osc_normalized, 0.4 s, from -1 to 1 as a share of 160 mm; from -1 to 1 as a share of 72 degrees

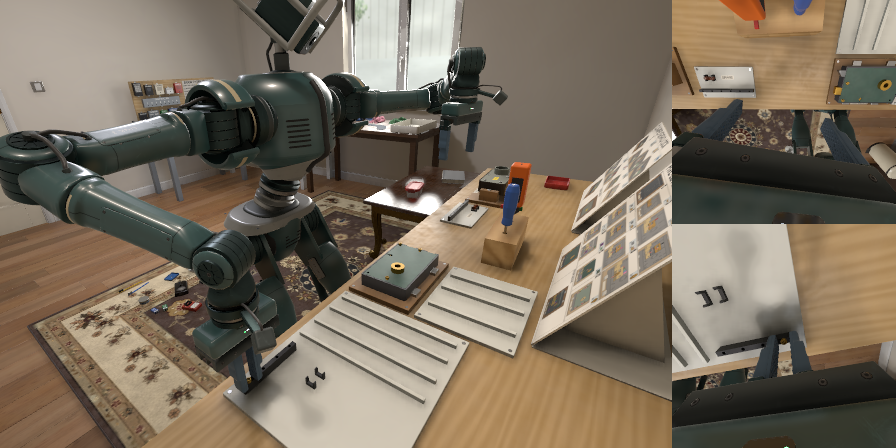R 349 -442 28, 0 0 -100, 0 -100 0, 17. L 401 237 246, -1 0 -100, -22 -98 0, 110. Base. Camera 699 -649 454, -57 71 -42, 79 61 -3

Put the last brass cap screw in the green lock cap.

[0.002, 0.004, -0.006, 0.000, 0.000, 0.000, 1.00, 0.000, 0.000, 0.000, 0.000, 0.000, 0.000, -1.00, 0.000, 0.000, 0.000]
